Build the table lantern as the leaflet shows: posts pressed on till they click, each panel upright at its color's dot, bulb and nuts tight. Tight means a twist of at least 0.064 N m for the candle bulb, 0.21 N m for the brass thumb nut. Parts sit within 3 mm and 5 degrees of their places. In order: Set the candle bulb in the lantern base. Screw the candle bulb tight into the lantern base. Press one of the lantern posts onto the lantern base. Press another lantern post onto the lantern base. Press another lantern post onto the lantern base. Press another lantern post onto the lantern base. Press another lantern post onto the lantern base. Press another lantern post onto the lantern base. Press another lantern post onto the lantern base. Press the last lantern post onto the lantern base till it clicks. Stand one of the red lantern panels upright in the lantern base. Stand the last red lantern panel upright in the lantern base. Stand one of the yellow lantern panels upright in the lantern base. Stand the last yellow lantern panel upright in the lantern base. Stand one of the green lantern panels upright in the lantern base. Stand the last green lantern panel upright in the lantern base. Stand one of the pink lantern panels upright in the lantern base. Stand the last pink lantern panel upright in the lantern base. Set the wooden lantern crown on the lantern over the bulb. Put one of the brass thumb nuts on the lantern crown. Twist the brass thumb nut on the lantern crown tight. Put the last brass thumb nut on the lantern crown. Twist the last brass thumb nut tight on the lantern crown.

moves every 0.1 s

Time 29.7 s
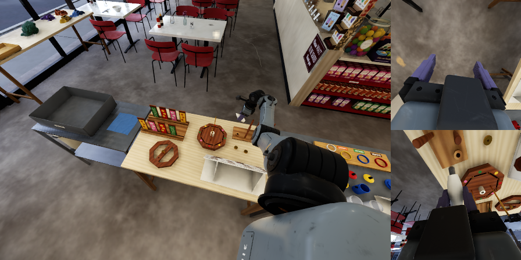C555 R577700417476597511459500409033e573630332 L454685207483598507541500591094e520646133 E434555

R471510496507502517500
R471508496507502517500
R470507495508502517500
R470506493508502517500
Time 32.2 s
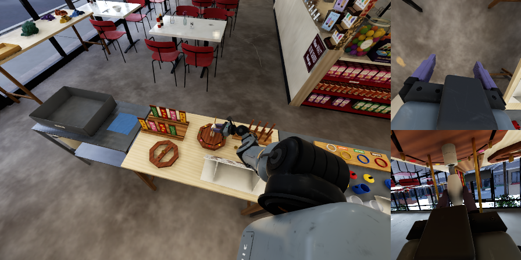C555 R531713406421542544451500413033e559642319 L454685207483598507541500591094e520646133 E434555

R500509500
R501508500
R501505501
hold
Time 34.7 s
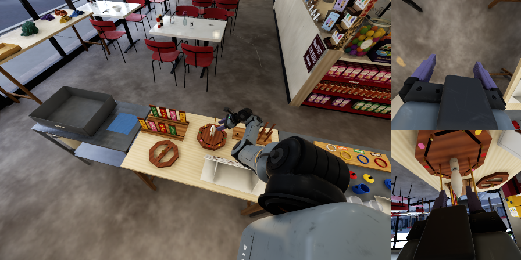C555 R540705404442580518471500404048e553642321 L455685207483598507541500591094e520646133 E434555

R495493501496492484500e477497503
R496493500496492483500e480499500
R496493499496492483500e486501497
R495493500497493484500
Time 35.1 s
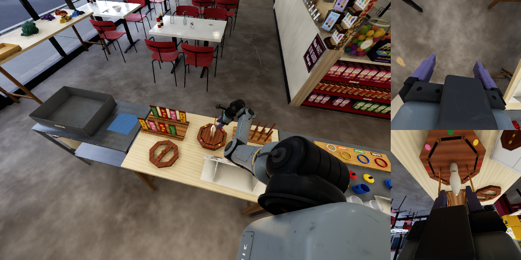C555 R538702404463593506483500401048e545641321 L454685207483598507541500591094e520646133 E434555

R494494501498493484500
R494495501498492483500
R493497501498492483500
R493498502499493484500
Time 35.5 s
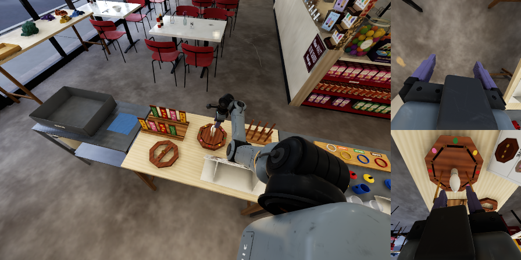C555 R535700404488599501495500400048e546641321 L454685207483598507541500591094e520646133 E434555

R492501503500494487500
R492503503500495490500
R495503501
R499501501500499499500
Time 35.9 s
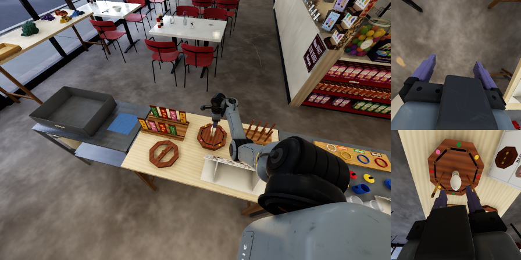C555 R533701405500600500501500400048e549640323 L454685207483598507541500591094e520646133 E434555

R500500500
hold
hold
hold
R500507500500500500492
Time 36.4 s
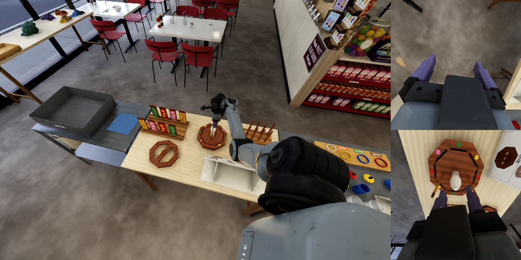C555 R533701405500600500501500400048e549640323 L454685207483598507541500591094e520646133 E434555

R499514500
R500519499
R500520500
R500519500
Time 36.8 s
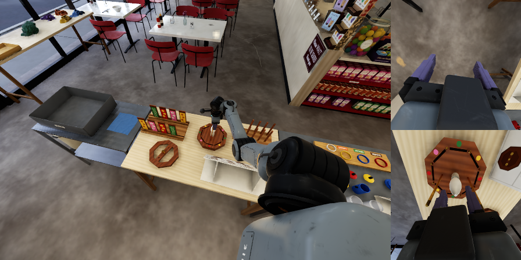C555 R532709405500600499501499400039e553640324 L454685206483598507541500591094e520646133 E434555

R500515500
R500509500e505498503
hold
hold
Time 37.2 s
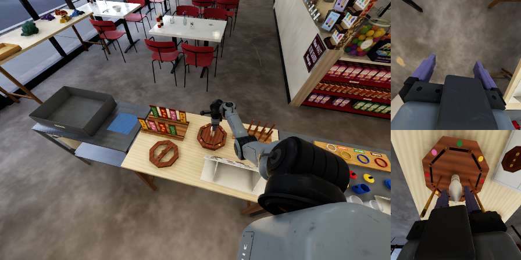C555 R533713405500600500501500400040e555639325 L454685207483598507541500591094e520646133 E434555

hold
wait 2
R500500500500500500496
hold
hold
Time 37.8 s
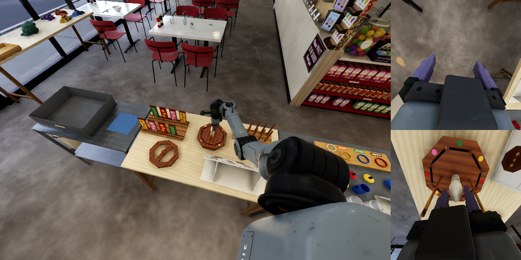C555 R532713405500600500501500400040e555639325 L454685207483598507541500591094e520646133 E434555

hold
R500500500500500500496
hold
R500500500500500500496
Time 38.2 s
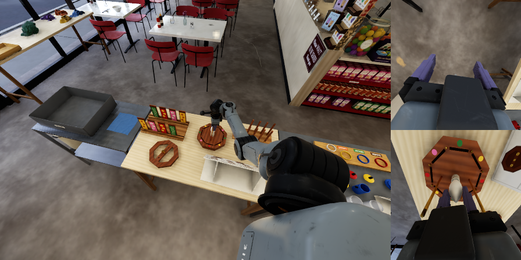C555 R532713405500600500501500400032e555639325 L454685207483598507541500591094e520646133 E434555

hold
R500500499500500500496
hold
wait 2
R500500500500523500500
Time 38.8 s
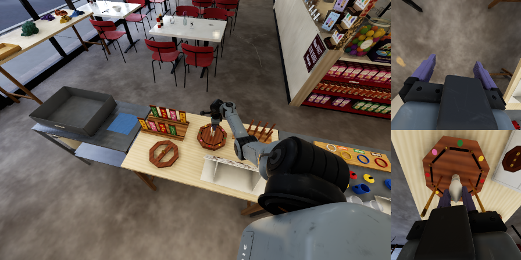C555 R532713405500600500496500400030e555639325 L454685207483598508541500591094e520646133 E434555

R500500500500546500500e485512481
R500500500500554500500e480514478
R500501500500554500500e481509483
R500501500500554500500
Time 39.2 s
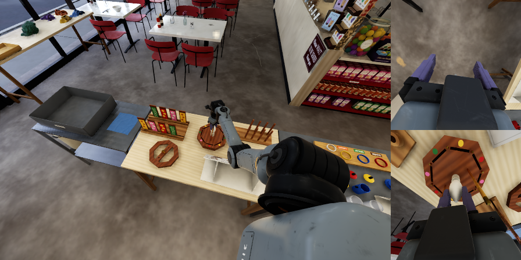C555 R533713405500600500425500434030e547643317 L454685207483598507541500591094e520646133 E434555

R500501500500554500500e481499499
R500501500500554500500e476494506
R500501500500556500500e473488513
R500502500500555500500e470482520
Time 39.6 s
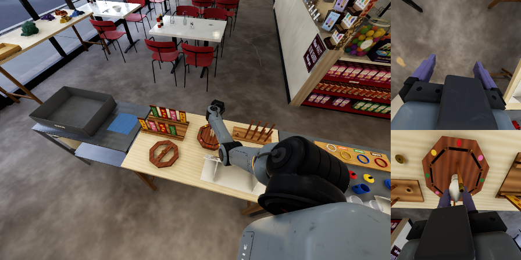C555 R533713405499600500401499512030e538641319 L454685207483598507541500591094e520646133 E434555

R501502501500554500500e467475525
R501502501500554499500e467468528
R501502500499550499500e472468525
R500502499499531500500
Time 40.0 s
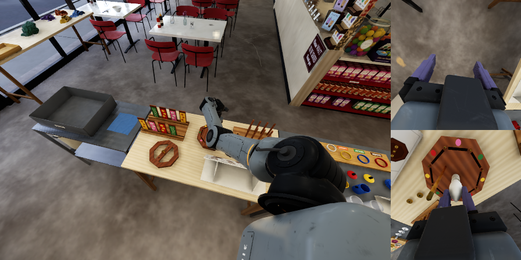C555 R533713405500600500436500577030e525629330 L454685207483598508541500591094e520646133 E434555

hold
R499501499500501500506
hold
R499501499500500500500
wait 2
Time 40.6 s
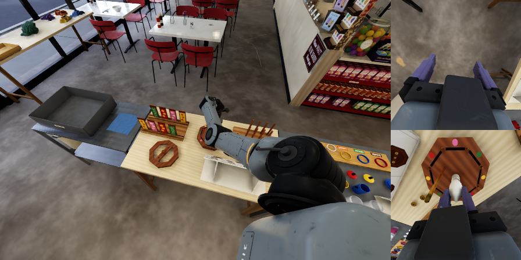C555 R533713405500600500439500579030e523628331 L454685207483598508541500591094e520646133 E434555

hold
hold
R499501499500500500515
R499501499500500500508
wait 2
R501500501500487500500
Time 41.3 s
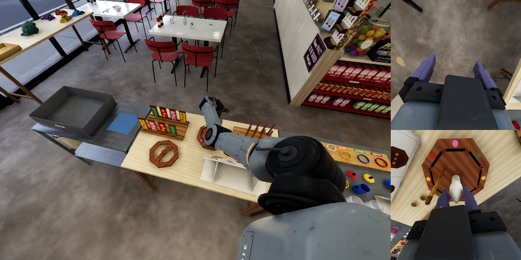C555 R532713405500600500439500579038e523628331 L454685207483598507541500591094e520646133 E434555

R501500501500465500500
R500500500500451500500
R500501499500446500500
R500500500500446500500
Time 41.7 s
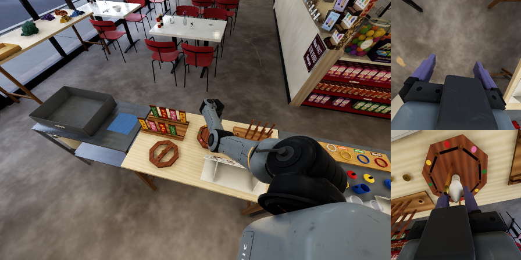C555 R533713405500600500403500524038e527632328 L454685207483598507541500591094e520646133 E434555

R500500500500446500500
R500500500500446501500
R500500500500446501500e518515486
R500500500500446500500
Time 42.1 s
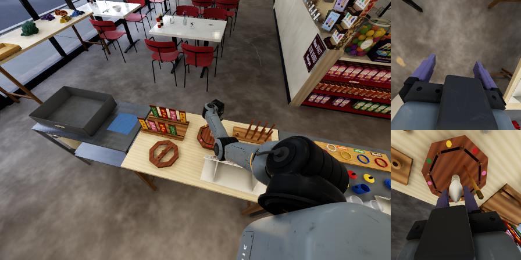C555 R533713405500600500417500444038e534638322 L454685207483598507541500591094e520646133 E434555

R500501499500446500500
R500500500500447501500
R500500500500447501500
R500500501500446500500
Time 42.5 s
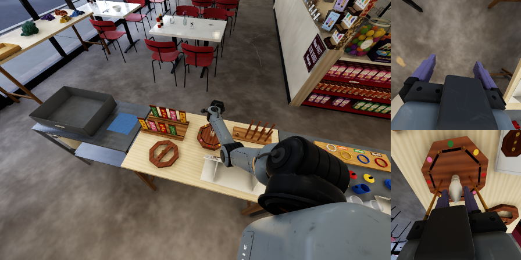C555 R533713405500600500486500401038e540642318 L454685207483598507541500591094e520646133 E434555

R500500500500446500500
R500500501500446501500
R500500500500446501500
R500499500500447501500
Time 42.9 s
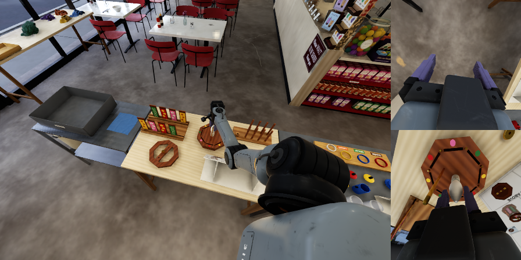C555 R532713405500600500565500424038e545644317 L454685207483598507541500591094e520646133 E434555

R500500500500447500500
R500500500500446500500
R501501500500446501500e511496507
R500500500500447501500
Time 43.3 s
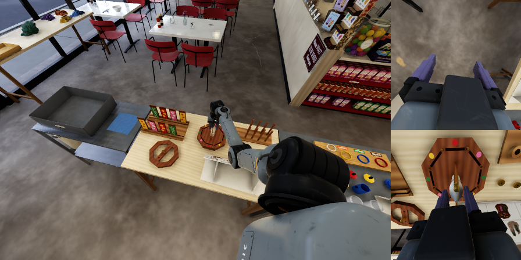C555 R533714405500600500600500497038e549643318 L454685206483598507541500591094e520646133 E434555

R500499501500447500500
R500500500499446500500
R500500500499446500500
R500500501500446500500
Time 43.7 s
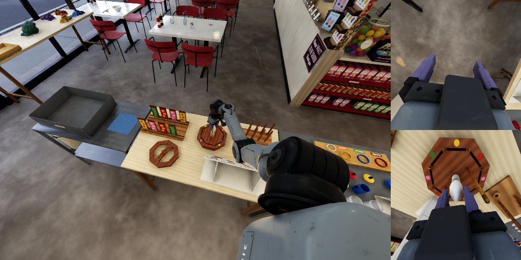C555 R533714405501600500569500572038e553640323 L454685207483598508541500591094e520646133 E434555

R500500500500446501500
R500500500500447501500
R500500500500447500500
R500500500499446500500
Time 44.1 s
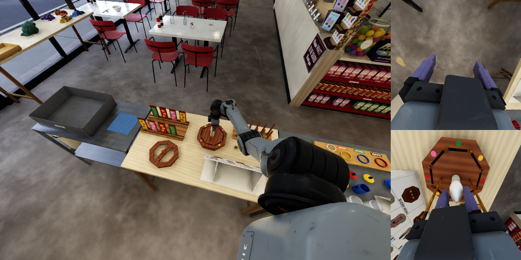C555 R532714405500600501493499600038e559635330 L454685207483598508541500591094e520646133 E434555

R500499500499446500500
R500499500500459500500
R501500499500481500500
hold
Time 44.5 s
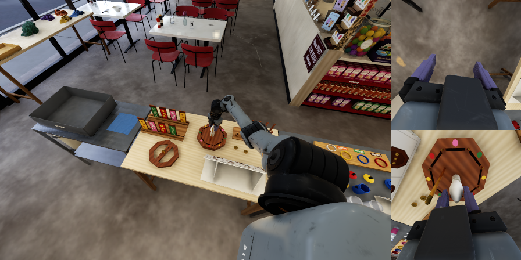C555 R533714405500600500438500579038e562630335 L454685207483598508541500591094e520646133 E434555

hold
hold
hold
R499500500500501500496
hold
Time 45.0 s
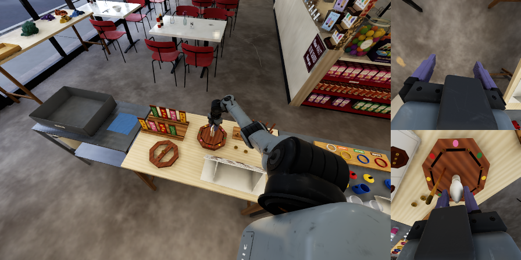C555 R532713405500600500439500579038e562630335 L454685207483598507541500591094e520646133 E434555

R500500501
hold
R500500500500500500496
hold
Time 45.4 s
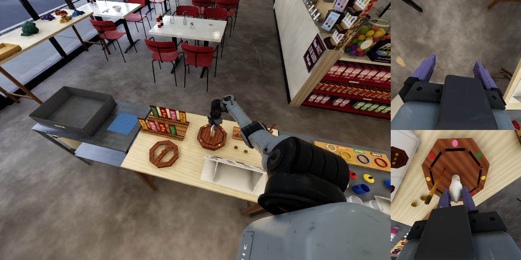C555 R533713405500600500439500579030e562629335 L454685207483598507541500591094e520646133 E434555

R500500499500500500496
hold
R500500499500503500500
R500500500500521500500
R500500500500541500500e492512488
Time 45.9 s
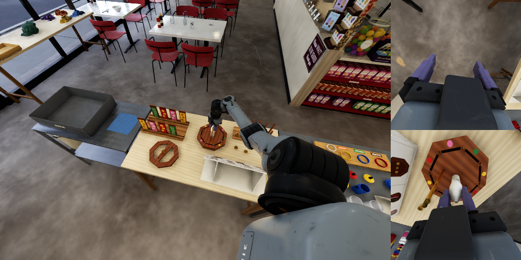C555 R533714405500600500458500591030e561630334 L454685207483598507541500591094e520646133 E434555

R500500500500550500500
R500501500500551501500
R500501500500551501500
R500501499500551500500
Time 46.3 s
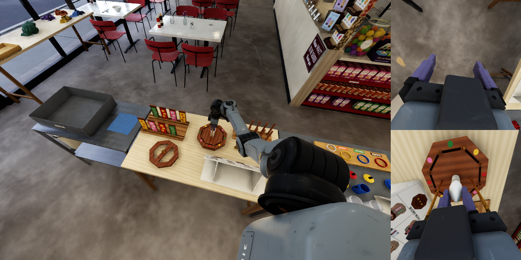C555 R533714405500600500535500594030e557637328 L454685207483598507541500591094e520646133 E434555

R500501499500551500500
R500501499500550500500
R500501499499550500500
R500501499499551500500
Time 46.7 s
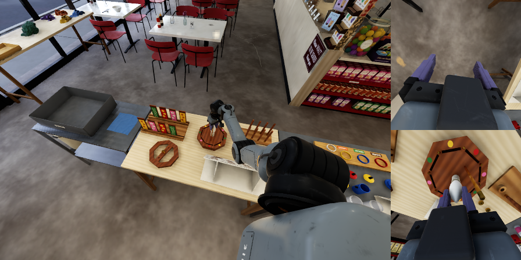C555 R533714405500600500591500542030e552641322 L454685207483598507541500591094e520646133 E434555

R500501499500551500506
R500501499500551500500
R500501499500550500500
R500501499500551500500
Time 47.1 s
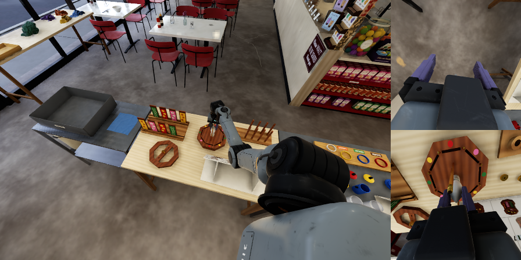C555 R533714405500600500594500465030e548643317 L454685207483598507541500591094e520646133 E434555

R500501499500551501500
R500501499500551501500
R500501499500550500500
R500501500500550500500
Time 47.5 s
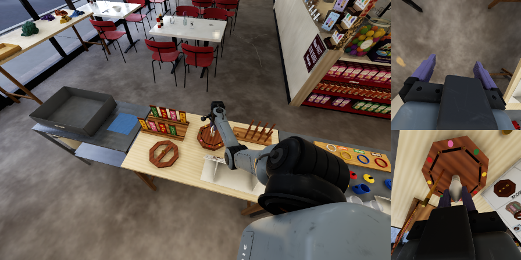C555 R533714405500600500542500409030e544644316 L454685207483598507541500591094e520646133 E434555

R500501500500551500500
R500501500500551500500
R500501500500550500500
R500501500500550500500
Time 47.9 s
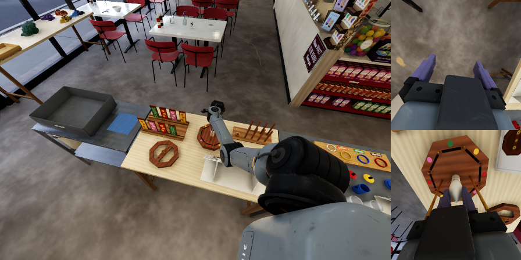C555 R533714405499600500465500406029e539642319 L454685207483598507541500591094e520646133 E434555

R500501500500551500500e489494508
R500501500500551500500
R500501500500550500500
R500501500499550500500
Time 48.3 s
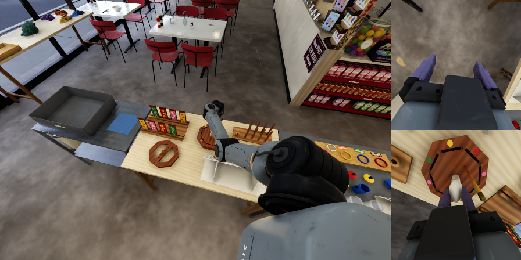C555 R533714405499600500409500459029e533638322 L454685207483598507541500591094e520646133 E434555

R500501500499550500500
R500501500500550499500e486486512
R500501500500551499500
R500501500500551500500
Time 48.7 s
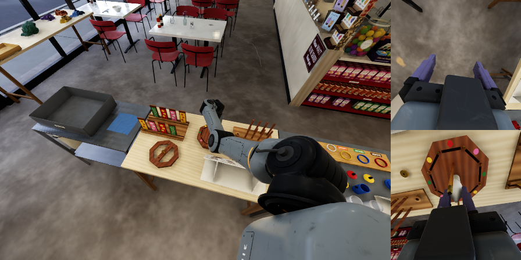C555 R533714405500600500406500535029e527632328 L454685207483598508541500591094e520646133 E434555

R500501500500550500500
R500501500500547500500
R500501500500529500500
hold
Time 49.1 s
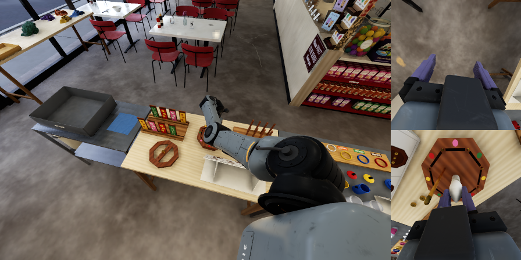C555 R532714405500600500439500579029e522626332 L454685207483598507541500591094e520646133 E434555

hold
hold
R500501500500500500515
R500501500500500500508
R500501500500499500500
